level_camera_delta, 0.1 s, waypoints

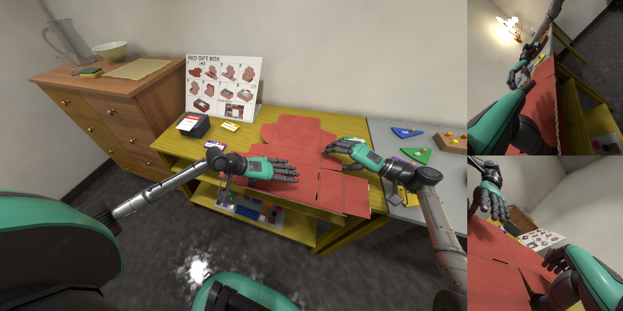R 326 462 377, -49 68 55, -53 -73 44, 52, tips 15 13 124, 21 80 125, 4 80 125, -13 81 122, -27 83 109. L 77 481 298, 25 94 22, -97 23 9, 96, tips 15 12 123, 27 -146 94, 4 -153 102, -17 -146 97, -39 -125 83. Base. Camera 1222, -6 74 67, 100 8 0

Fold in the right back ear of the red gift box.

R500499499499500499499t500501500i500500500m500501500l500501500 L500495504483501507500t500500500i500500500m500500500r500500500l500499499 B500500500
